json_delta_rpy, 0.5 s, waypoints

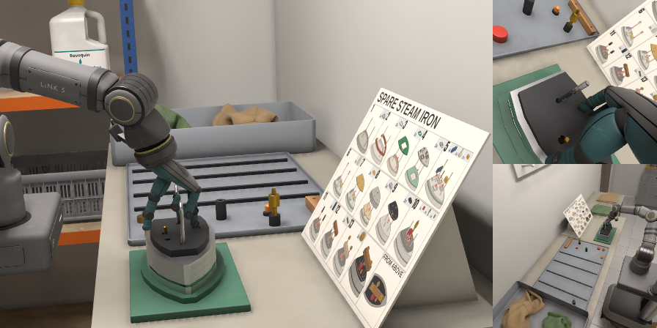R 392 -311 89, -26 -4 -96, 93 26 -26, 47, tips 14 2 105, 13 85 105, 6 38 52. Base. Camera 355 -1471 467, 13 96 -24, 99 -15 -4

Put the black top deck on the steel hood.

{"arm": {"position": {"x": 1.2, "y": 0.0, "z": 11.1}, "grip": 0.65, "thumb": {"thumb_x": -1.0, "thumb_y": -6.5, "thumb_z": 0.0}, "index": {"index_x": 0.0, "index_y": 1.2, "index_z": -0.1}, "middle": {"middle_x": 0.0, "middle_y": 0.0, "middle_z": 5.2}}}
